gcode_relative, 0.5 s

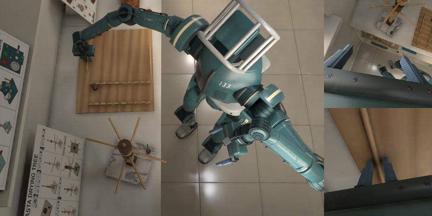R 383 -651 21, 0 0 -100, -76 66 0, 24. L 313 218 475, 46 -27 -85, -52 -85 -1, 110. Base. Camera 652 295 1614, -24 -26 -94, -76 65 1

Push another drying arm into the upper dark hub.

T1 G91 G1 X0.0 Y0.0 Z0.0 A0.0 B0.0 C0.0 S0.0
